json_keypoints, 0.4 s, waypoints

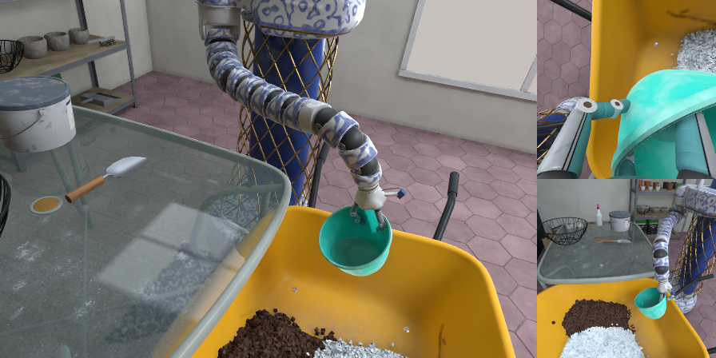R 381 632 715, -27 24 -93, 94 -15 -31, 29, tips 0 -1 137, 28 18 145, -28 18 145. Camera 1351 781 1474, -72 -40 -57, -53 85 7
{"arm": {"points": [413.0, 602.6, 826.7, 357.6, 635.3, 722.5, 403.5, 627.8, 707.2], "thumb": [0.0, -0.8, 136.8], "index": [27.7, 18.3, 145.3], "middle": [-28.1, 18.0, 145.0]}}

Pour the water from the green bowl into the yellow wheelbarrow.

{"arm": {"points": [411.9, 603.6, 777.2, 353.7, 636.7, 673.4, 408.9, 627.7, 656.0], "thumb": [0.0, 12.1, 125.7], "index": [32.9, 10.0, 144.8], "middle": [-33.0, 10.9, 144.7]}}
